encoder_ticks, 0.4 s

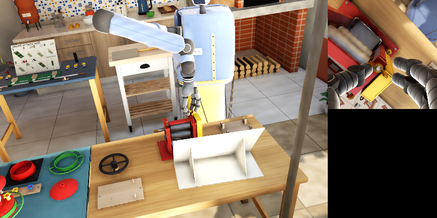R joints 122 32 -117 131 -66 14 42, 566 -111 214, 0 0 -100, -81 59 0, 33, tips 0 -28 177, 15 28 178, -15 28 178. Torso joints 656. Base. Camera 1887 -83 1039, -85 -11 -52, -7 99 -11
3437,2413,720,3542,1295,2212,2526,33,0,-28,177,15,28,178,-15,28,178,656,0,0,2048

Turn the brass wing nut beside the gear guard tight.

3441,2405,735,3591,1297,2202,2603,36,0,-31,177,15,28,178,-15,28,178,655,0,0,2048
